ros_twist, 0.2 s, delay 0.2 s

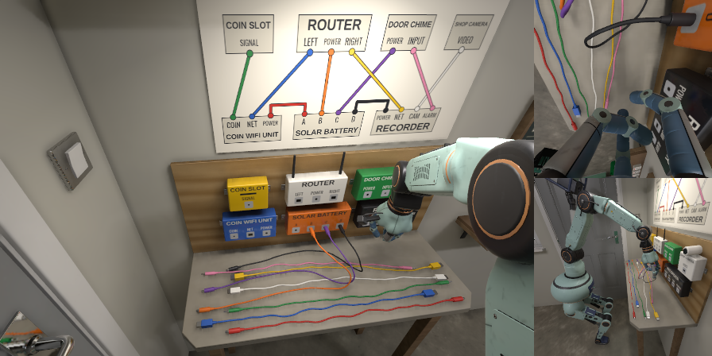R 509 -206 883, 18 -10 -98, 84 -50 20, 29, tips 0 28 103, 17 10 146, -17 10 146. Base. Head -8 34. Camera 69 198 1428, 82 -11 -56, -13 -99 0

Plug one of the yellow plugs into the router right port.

twist: {linear: {x: -0.028, y: -0.126, z: -0.028}, angular: {x: 0.08, y: 0.12, z: -0.65}}
gripper: {position: 0.029}
thumb: {thumb_x: 0.000, thumb_y: 0.000, thumb_z: 0.000}
index: {index_x: 0.000, index_y: 0.000, index_z: 0.000}
middle: {middle_x: 0.000, middle_y: 0.000, middle_z: 0.000}
cmd_vel: {linear: {x: 0.000, y: 0.000}, angular: {z: 0.00}}
head: {pan: 0.00, tilt: 0.00}
